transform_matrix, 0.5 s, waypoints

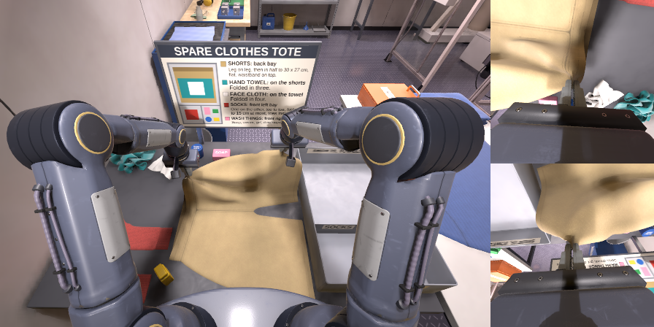R 602 -135 239, 47 0 -88, 0 100 0, 3. L 558 213 156, 18 0 -98, 0 100 0, 4. Base. Head 0 49. Camera 52 0 785, 66 0 -75, 0 -100 0
right matrix: -0.884 0.003 0.468 0.602 0.004 1.000 0.001 -0.135 -0.468 0.003 -0.884 0.239; gripper: 0.003
left matrix: -0.984 -0.001 0.178 0.558 -0.001 1.000 -0.004 0.213 -0.178 -0.004 -0.984 0.156; gripper: 0.004
base: 0.000 0.000 0.000
head: 0.001 0.850

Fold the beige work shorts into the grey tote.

right matrix: -0.884 0.004 0.467 0.549 0.005 1.000 0.001 -0.136 -0.467 0.003 -0.884 0.275
left matrix: -0.984 -0.001 0.176 0.526 -0.002 1.000 -0.003 0.214 -0.176 -0.003 -0.984 0.178; gripper: 0.006
head: 0.002 0.848
